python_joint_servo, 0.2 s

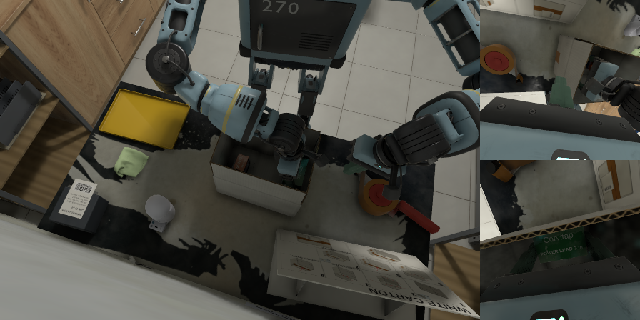R joints 83 10 -96 86 76 -66 -4, 426 60 900, 3 24 -97, 99 -14 0, 87. L joints 75 41 -59 100 87 -94 45, 458 172 1039, -5 -31 -95, -15 -94 31, 0. Torso joints 511. Base. Camera 768 -28 1727, -39 -9 -92, -17 98 -2
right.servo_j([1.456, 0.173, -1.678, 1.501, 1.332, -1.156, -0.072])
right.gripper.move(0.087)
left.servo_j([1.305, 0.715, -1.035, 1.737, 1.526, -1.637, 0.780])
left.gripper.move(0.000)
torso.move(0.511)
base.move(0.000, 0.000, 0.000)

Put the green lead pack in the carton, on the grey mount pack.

right.servo_j([1.377, 0.151, -1.721, 1.420, 1.276, -1.080, -0.103])
right.gripper.move(0.077)
